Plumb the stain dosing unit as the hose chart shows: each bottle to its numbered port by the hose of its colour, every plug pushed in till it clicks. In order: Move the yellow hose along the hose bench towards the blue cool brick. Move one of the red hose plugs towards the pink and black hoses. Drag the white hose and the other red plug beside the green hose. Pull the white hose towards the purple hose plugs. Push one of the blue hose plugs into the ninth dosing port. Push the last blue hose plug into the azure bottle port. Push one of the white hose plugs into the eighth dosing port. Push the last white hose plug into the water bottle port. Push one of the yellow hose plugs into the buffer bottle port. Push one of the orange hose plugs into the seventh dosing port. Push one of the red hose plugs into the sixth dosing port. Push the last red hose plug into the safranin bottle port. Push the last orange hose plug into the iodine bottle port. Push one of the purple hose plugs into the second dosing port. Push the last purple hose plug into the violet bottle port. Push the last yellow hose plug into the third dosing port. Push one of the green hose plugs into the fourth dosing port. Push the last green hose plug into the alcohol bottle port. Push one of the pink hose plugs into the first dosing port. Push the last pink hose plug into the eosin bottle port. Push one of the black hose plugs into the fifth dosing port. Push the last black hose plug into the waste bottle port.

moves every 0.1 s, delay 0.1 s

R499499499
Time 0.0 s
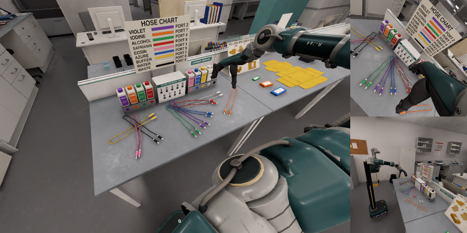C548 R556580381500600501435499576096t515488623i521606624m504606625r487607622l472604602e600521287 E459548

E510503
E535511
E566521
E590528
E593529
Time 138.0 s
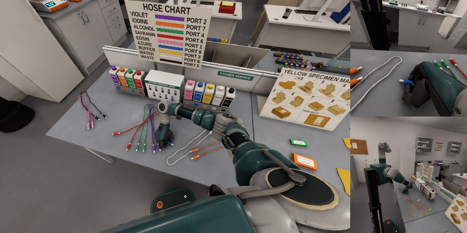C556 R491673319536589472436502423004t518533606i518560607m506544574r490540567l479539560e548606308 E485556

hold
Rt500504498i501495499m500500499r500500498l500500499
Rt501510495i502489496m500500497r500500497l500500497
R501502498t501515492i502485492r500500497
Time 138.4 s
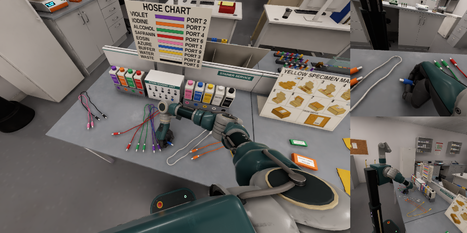C556 R491673318536589472436502423002t518535605i519560606m506544574r490540566l479539559e549606308 E485556

R501497498m500500497r500500497l501500497
R501491498t501514493i499486493m500500497r500500497
R500483498t502513493i494491496m500500497r500500497l501501498e506493505
R499477499t503508496i494494498m500500497r500500497l500501498e507491507
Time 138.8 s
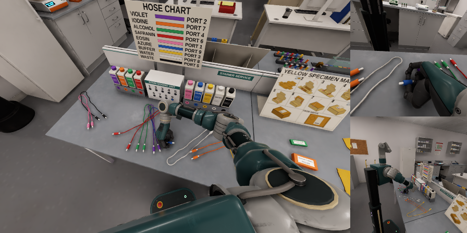C556 R492671318536589472436502423000t516536605i524557606m506544570r490540562l479539556e550606307 E485556

R499473499t503505497i497494498m500500497r500500497l500500498
R499472499t502506497m500500497l500500498
R500481499m500500497r500501497l500501498
Ri501493496m500500497
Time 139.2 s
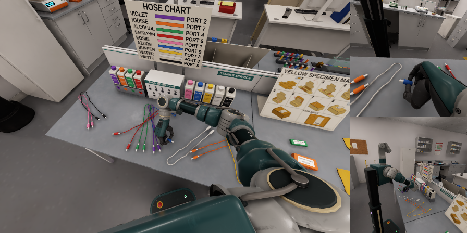C556 R492660318536589473436502423001t517535606i519558608m506544566r490540559l479540553e553602310 E485556

hold
Rm500501498r499501499l500501499
hold
hold
Rr500502499 B501503497
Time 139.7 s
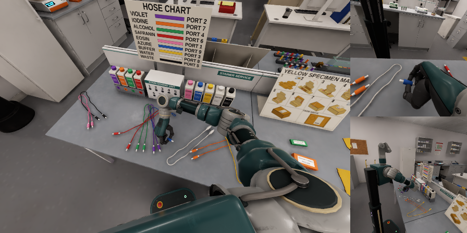C556 R492659318536589472436502423002t517535606i519558607m506545563r490541556l478542551e554602310 E485556

B503510487
B506521472
B509532457
B513542444
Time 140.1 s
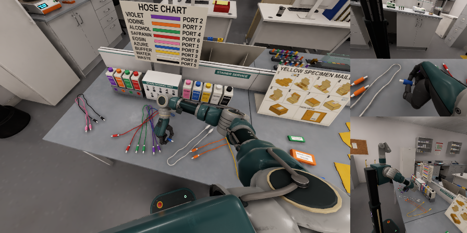C556 R491659318536589472436502423002t517535606i519558607m506545562r490543556l478542551e552602311 E485556

B516550434
B518555426
B519558422
B519558421
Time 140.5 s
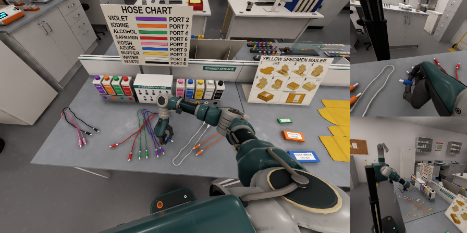C556 R491659318536589472436502423002t517535606i519558607m506545562r490543556l478542551e553602312 E485556

B518556423
B517552428
B515546436
B512539448
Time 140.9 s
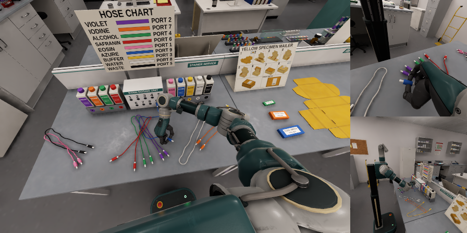C556 R492659318536589472436502423002t517535606i519558607m506545562r490543556l478542551e554602311 E485556

B509529461
B505518475
B502507489
hold
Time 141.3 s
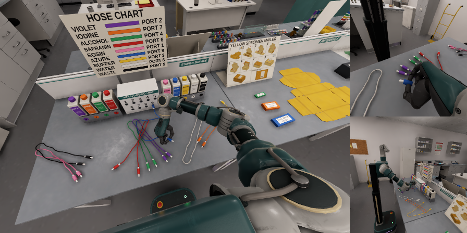C556 R492659318536589472436502423002t517535606i519558607m506545562r490543556l478542551e555602310 E485556

hold
hold
hold
hold
